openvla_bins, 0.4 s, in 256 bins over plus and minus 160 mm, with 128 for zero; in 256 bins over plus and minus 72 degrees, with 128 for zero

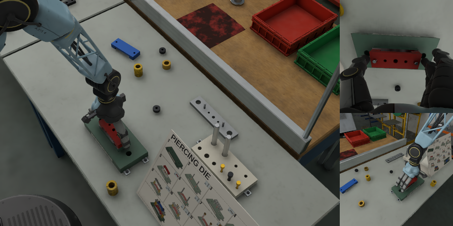R -207 56 1433, -1 59 81, -61 -64 46, 141, tips 0 -85 176, 30 99 174, 0 80 179, -30 100 174. Base. Camera 2118, 0 -59 -80

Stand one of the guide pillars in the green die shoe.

129 127 126 128 128 128 247 128 129 128 128 139 120 128 128 128 128 140 119 128 128 128
